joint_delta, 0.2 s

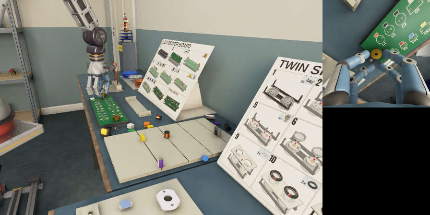R joints 13 28 122 3 30 165, 744 -96 38, 0 2 -100, -100 0 0, 29, tips 18 -22 147, 18 23 147, -18 11 143, -18 -11 143. Torso joints 361. Base. Camera -45 -692 339, 87 32 -37, 35 -94 0

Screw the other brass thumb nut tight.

R501499503498500426497t500501500i500499500m500509503r500491503
